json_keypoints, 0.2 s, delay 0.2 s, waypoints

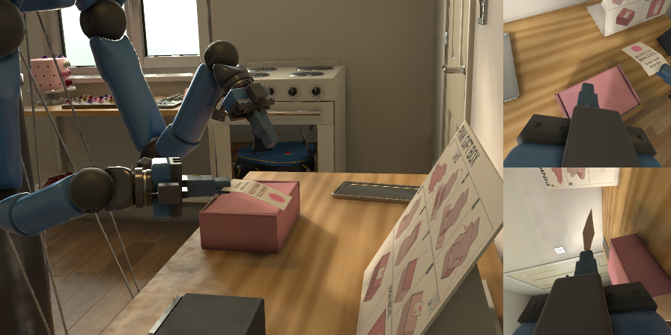R 501 -219 146, 91 42 -6, -7 0 -100, 0. L 541 -1 183, 55 -40 -73, -59 -81 1, 0. Base. Camera 805 -1188 435, -24 94 -25, 97 24 -4
{"right": {"points": [392.3, -268.4, 153.6, 501.9, -218.5, 156.2, 500.5, -218.6, 136.0]}, "left": {"points": [475.2, 47.2, 270.4, 535.1, -9.3, 182.6, 546.9, 6.9, 182.5]}, "base": [0.0, 0.0, 0.000]}

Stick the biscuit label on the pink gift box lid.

{"right": {"points": [359.6, -176.0, 150.1, 468.0, -123.8, 156.3, 467.2, -123.9, 135.9]}, "left": {"points": [478.6, 41.9, 270.4, 538.5, -14.6, 182.6, 550.3, 1.5, 182.5]}, "base": [-0.2, 0.1, 0.000]}
